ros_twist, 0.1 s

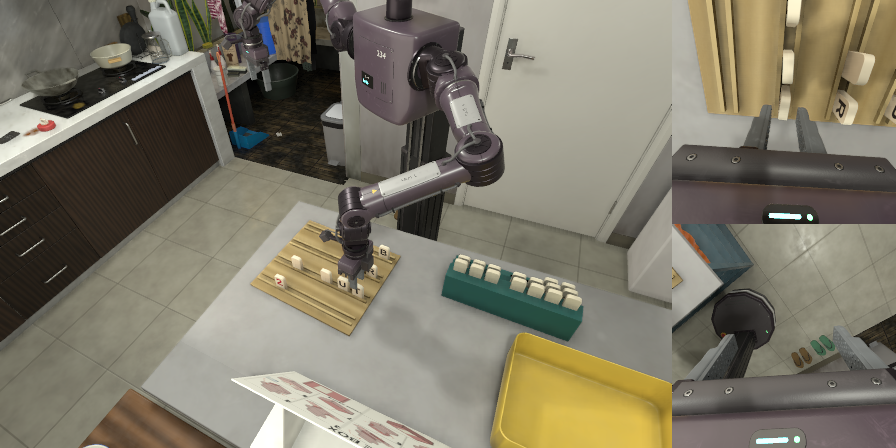R 354 -370 390, 0 0 -100, 0 -100 0, 110. L 457 339 83, 0 0 -100, -91 -42 0, 28. Base. Camera 826 894 943, -36 -63 -69, -83 55 -6

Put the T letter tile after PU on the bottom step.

right_twist: {linear: {x: 0.000, y: 0.000, z: 0.000}, angular: {x: 0.00, y: 0.00, z: 0.00}}
right_gripper: {position: 0.110}
left_twist: {linear: {x: -0.004, y: 0.006, z: -0.058}, angular: {x: 0.00, y: 0.00, z: -0.09}}
left_gripper: {position: 0.028}
cmd_vel: {linear: {x: 0.000, y: 0.000}, angular: {z: 0.00}}
